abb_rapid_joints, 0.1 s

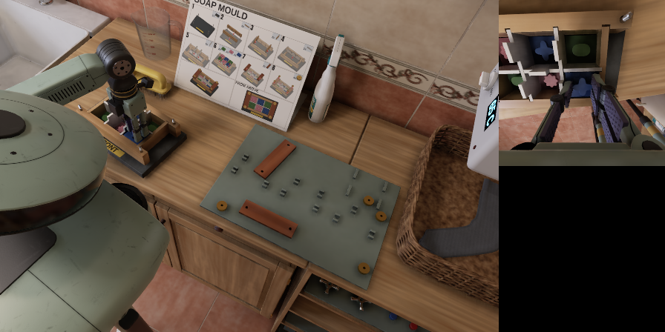R joints -109 107 65 125 61 99 -19, 482 226 88, -1 0 -100, -6 -100 0, 31. Torso joints 603. Base. Camera 71 -371 911, 50 27 -82, 56 -82 7
MoveAbsJ [-109.3,107.2,65.3,125.4,61.3,99.1,-18.6], vmax, fine, tool0;
g_MoveTo 31.4;
Set_torso [602.8];
Set_base [0.0,0.0,0.0];

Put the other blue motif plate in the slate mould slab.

g_MoveTo 46.4;
